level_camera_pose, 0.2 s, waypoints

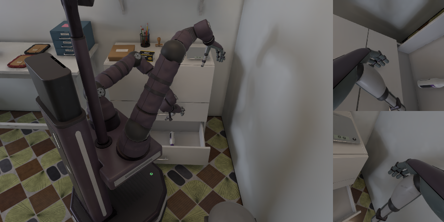R 266 589 1230, 0 100 0, 80 0 60, 114, tips 15 -24 137, 21 109 141, 4 109 141, -13 110 136, -28 111 118. L 60 1092 1325, -15 89 42, -92 4 -40, 114, tips 15 25 137, 21 -109 140, 4 -109 140, -12 -110 136, -28 -111 118. Camera 1517, 0 62 79, 100 0 0
R566647557500600500580500560114t500500500i500500500m500500500r500500500l500500500 L515773581485589542408504460114t500500500i500500500m500500500r500500500l500500500

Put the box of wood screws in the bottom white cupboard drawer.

L513756581482589541413505451114m500499501l500501500
